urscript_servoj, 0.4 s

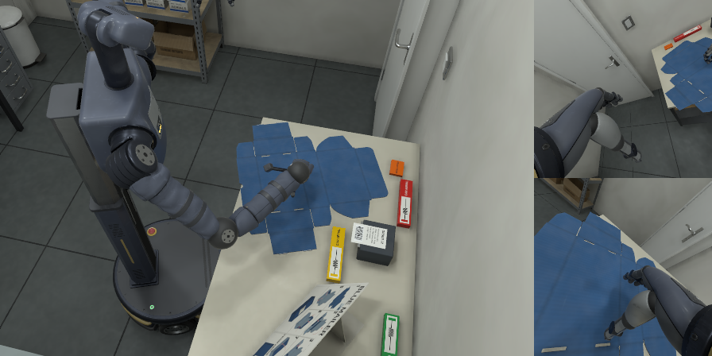R joints 39 21 -45 79 62 -65 -37, 561 -52 73, 0 1 -100, 35 94 1, 96, tips 15 -12 123, 21 106 124, 4 106 125, -13 107 122, -28 104 102. L joints 60 117 -29 121 110 -75 16, 341 443 492, 0 0 -100, -100 0 0, 96, tips 15 12 123, 21 -106 124, 4 -106 125, -13 -107 122, -28 -104 102. Torso joints 822. Base. Camera 303 -999 1437, 9 58 -81, 99 -15 1
servoj([0.6827, 0.3596, -0.7842, 1.3803, 1.0787, -1.1424, -0.6512]) # right
rq_move(0) # right
set_thumb([0.015, -0.012, 0.123]) # right
set_index([0.021, 0.106, 0.124]) # right
set_middle([0.004, 0.106, 0.125]) # right
set_ring([-0.013, 0.107, 0.122]) # right
set_little([-0.028, 0.104, 0.102]) # right
servoj([1.0451, 2.0467, -0.5026, 2.1088, 1.9240, -1.3043, 0.2785]) # left
rq_move(0) # left
set_thumb([0.015, 0.012, 0.123]) # left
set_index([0.021, -0.106, 0.124]) # left
set_middle([0.004, -0.106, 0.125]) # left
set_ring([-0.013, -0.107, 0.122]) # left
set_little([-0.028, -0.104, 0.102]) # left
set_torso([0.822])
set_base([0.000, 0.000, 0.0000])

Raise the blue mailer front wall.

servoj([0.6849, 0.3639, -0.7855, 1.3746, 1.0790, -1.1451, -0.6585]) # right
set_base([0.000, 0.000, 0.0006])
